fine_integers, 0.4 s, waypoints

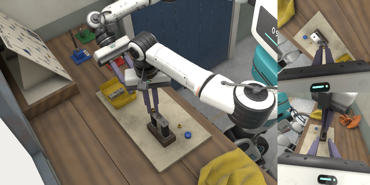R 555 -123 154, -25 75 -62, 95 33 0, 36. L 525 -32 129, 0 0 -100, 97 -24 1, 11. Camera 635 570 876, -8 -67 -73, -95 27 -14
55462,-12299,15407,-13464,-18916,-6610,3614,52506,-3246,12904,24721,19291,21,1104

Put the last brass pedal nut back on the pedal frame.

55473,-12296,15424,-13464,-18915,-6609,3614,52498,-3245,12799,30378,7749,-28,1
